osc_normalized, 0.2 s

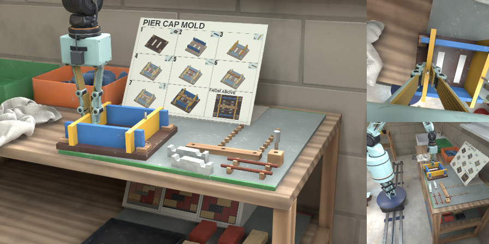R 433 -544 74, 0 0 -100, -51 -86 0, 13. Base. Camera -1164 -519 603, 93 -17 -33, -19 -98 -2

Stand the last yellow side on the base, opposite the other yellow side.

[-0.001, 0.001, -0.002, 0.000, 0.000, 0.000, 0.71, 0.000, 0.000, 0.000]
